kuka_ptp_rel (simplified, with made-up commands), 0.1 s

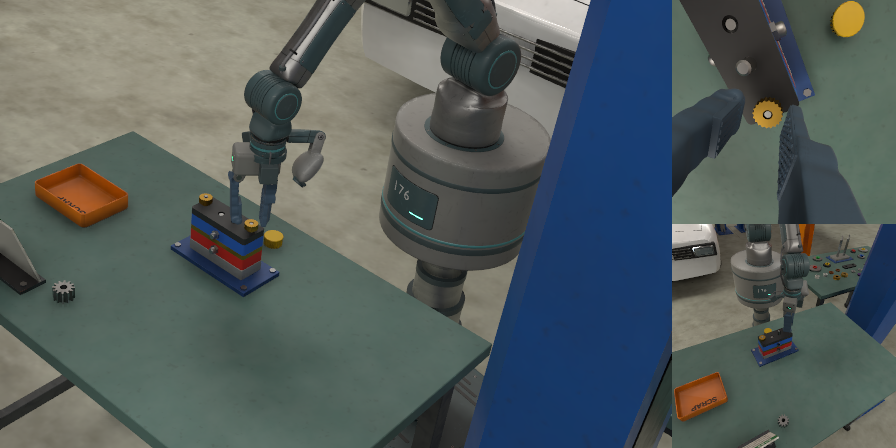R joints -1 36 104 0 39 -60, 576 10 140, 1 0 -100, -88 47 -1, 34. Torso joints 244. Base. Camera 1520 1192 1170, -57 -60 -56, -77 63 12

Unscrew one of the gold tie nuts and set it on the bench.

PTP_REL {A1 -0.14, A2 0.29, A3 -0.63, A4 0.24, A5 0.49, A6 12.54}
